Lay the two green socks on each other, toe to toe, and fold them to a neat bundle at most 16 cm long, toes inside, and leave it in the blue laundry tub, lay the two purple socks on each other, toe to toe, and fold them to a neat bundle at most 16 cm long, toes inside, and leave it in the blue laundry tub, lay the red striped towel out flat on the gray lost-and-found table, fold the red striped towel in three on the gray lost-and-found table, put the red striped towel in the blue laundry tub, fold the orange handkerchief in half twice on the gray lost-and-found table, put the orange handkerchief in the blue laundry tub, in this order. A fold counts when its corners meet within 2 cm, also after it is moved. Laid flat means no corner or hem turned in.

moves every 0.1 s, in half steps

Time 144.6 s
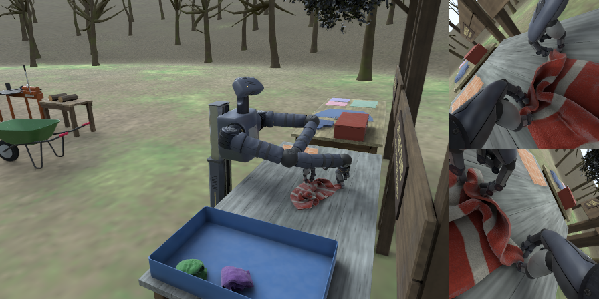C521 R666705634524597494511503599013t515533625i523565626m506558625r490540566l479540559e579647599 L622705652504600502415505447019t515472625i523437625m506439626r491460566l479461559e635627700

R501504502t500505500i500494500m500495500 L505504502t500494500i500505500m500507499
R501504502t500505500i500494500m500495500 L505504502t500493499i500505500m500507499
R501504502t500505500i500494500m500495500 L505504502t500492499i500506500m500507499
R501504502t500505500i500493500m500495500 L505504502t500496499i500506500m500502499
R501504502t500507500i500493500m500495500 L505504502i500506500
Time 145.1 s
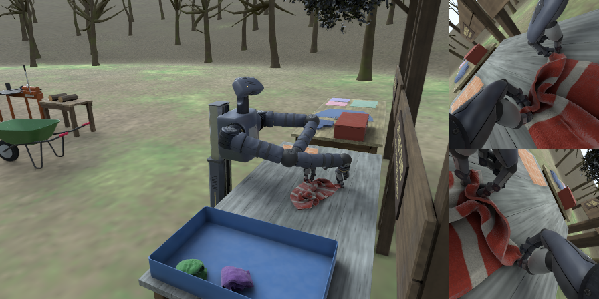C521 R666705635524597494511503599001t515538625i524558626m507551626r490540566l479540559e579647600 L624705652504600502415505447011t515470626i524444626m507444626r491460566l479461559e635627702

R501504502t500508499i500492499m500495499 L506504504i500507499
R499506503t500506499i500491498 L506504504i500507498
R500506504t501513496i499491497m499495498 L506504504t501486497i499506498m499505498
Rt503528488i496485494m498489494r500500498l500500498 L508504503t502471490i496511495m499512494r499499498l500500498
R501506502t506542478i494480490m497484489r500500497 L508504503t505459481i494516491m498518490r500500497
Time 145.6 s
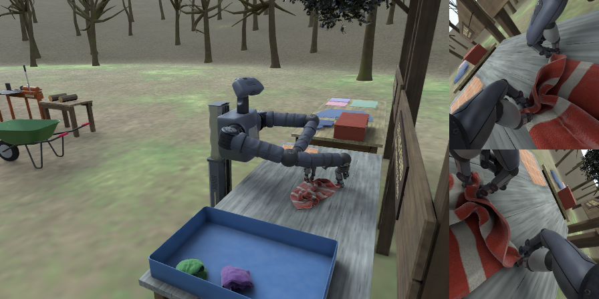C521 R666705636524597494511503599000t514539626i525554626m506546625r490540566l479540559e579647601 L625705653504600502415504447006t515469625i524450625m506446625r490460565l479460559e636627703

R500504504t506544476i493478490m497484489l500500497 L506502504t505458479i494519490m498518490l500500497
R500504504r500500497 L506502504r500500497
R502504504i494478489r500500497l501501498 Li493519491r500500497l501500498
Rr500500497l501501498 Lt505459479r500500497l501499498
R499498498r500500497l500501498 L498496501i493520490m498517490r500500497l500499498
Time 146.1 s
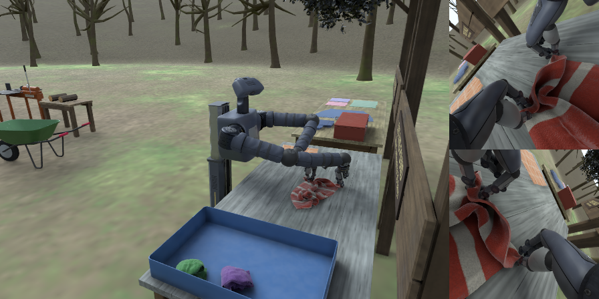C521 R666705637524597494511504599000t515541626i525554626m506544623r490540561l479540555e580647601 L626705653504600502415504447003t515467625i524450626m507448624r491460561l479460555e636627704

R497488497r500500497l500500498 L496488500t505458479l500500498
R494472492t504539480i493480491m498488492l500500498 L488474498i493521490r500499497l500500498
R493456488t503531486i494484493m498491495r500501497l500501498e496476471 L481458495l500499498e495466489
R487448484t502523491i495488495m499495497l500501498e493468464 L476448495m499517490e488440481
R482444477t502522492 L472446495t505457478r499499499l500499499e486428478
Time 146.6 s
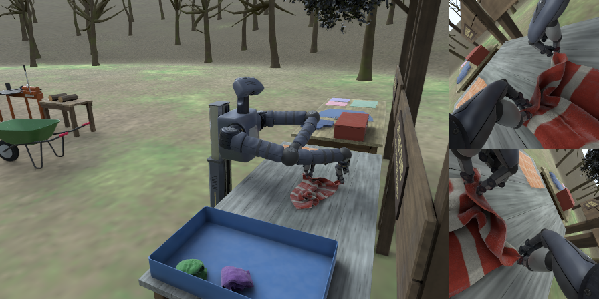C521 R665696634524597494511504599000t514542625i524555627m506545624r491540557l479541552e578642594 L622696653504600502415504447002t515467625i524451625m506449624r491459557l479459552e635619702

R477444473r499501499 L468446496m499517490l500499499e482434477
R475444472r499502500 L468444496t505456478r499499499e486450487
R476452475 L472450497m498517490r500498499
R481464482r500502500 L478462499e487470490
R491478489r500501499 L487478501m498518489e491476495
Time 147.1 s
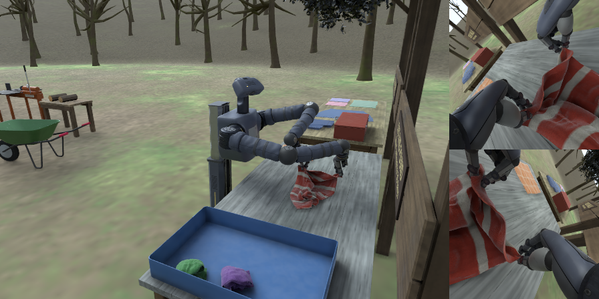C521 R659683627524597494511504599000t515542625i525556627m505545624r490542556l478542551e573637583 L614683652504600502415504447002t516467625i525451625m506449625r490457556l478458551e631606698

L496492500i492521489e494488496
hold
hold
hold
hold
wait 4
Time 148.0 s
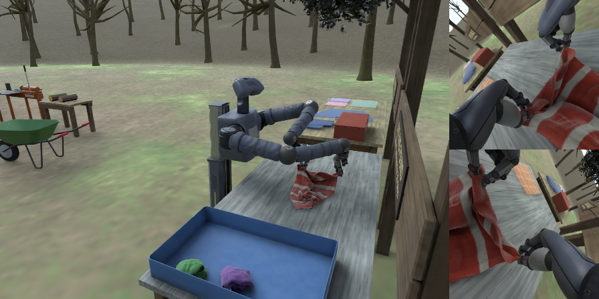C521 R658682627524597494511504599000t515542625i525556627m505545624r490543556l478542551e573636582 L614682652504600502415504447002t516467625i525450626m506449625r490457556l478458551e631604698

R499502492501502502500 L498502494
R497506482503504503500 L495504487500504500500
R497512467504508505500 L492508475500508500500
R497516453505512507500 L490510465499510503500
R497518447505514507500 L487512460499510503500
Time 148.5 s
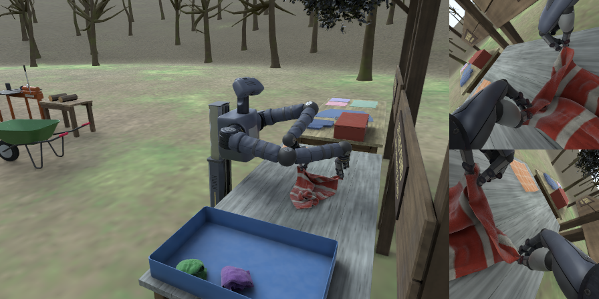C521 R658684620520598495516501599000t515542625i525556627m505545624r490543556l478542551e572638580 L612683647503600502413503452002t516467625i525450626m506449625r490457556l478458551e629605693

R495520448505514507500 L485514461498510501500
R496522450505514507500 L486516462498510501500
R497524451505512507500 L490516465499510503500
R496526460 L490520472
R497530467501504502500e498508496 L492522477
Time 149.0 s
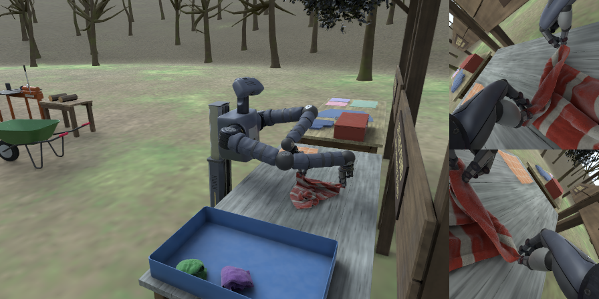C521 R656691607514599498527498596000t514543625i525556627m505545624r490543556l478542551e569642577 L609688637501600501409502459002t516467625i525450626m506450625r490457556l478458551e627609685

R499532472e497506499 L494524481500502500500
R497532473 L493526483
R498532475 L493526483
R498532475 L493526483497500499500e496528484
R499532477 L493524483e500544489
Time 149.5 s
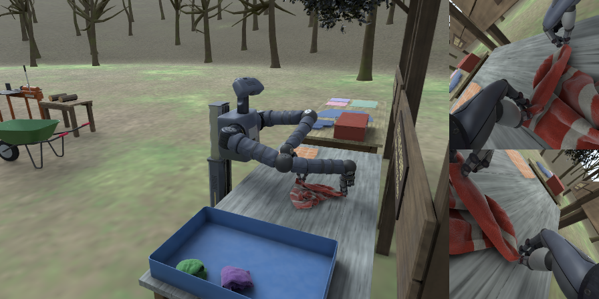C521 R656700599514599498528498596000t514543625i525556627m505545624r490543556l478542551e568645577 L607695632502600501409502459002t516467625i525450626m506450625r490457556l478458551e625615680

R500528478 L494522485e501550493
R500522485 L496518491e500540496
R500514489t502520492 L498512494e498526496
Rt502510495i498494497m501502499r500499502l500499501 Le499514498
R498500496t501491499i499508499m501515501r500498507l501498506
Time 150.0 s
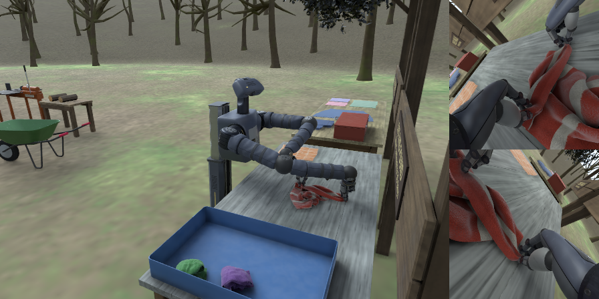C521 R656705595514599498528498596000t514542625i525556627m505546624r490542556l478541551e569647579 L606699629502600500409502459002t516467625i525450626m506450625r490457556l478458551e625624679

Rt502485499i500516499m501525503r500498506l501498505 L500500500
Rt500477500i499517499m501526502l500499503
Rt499481500i499513499r500500502l500500502
Rt499489500i499505500r500500502l500500502
Rt500497500r500500502
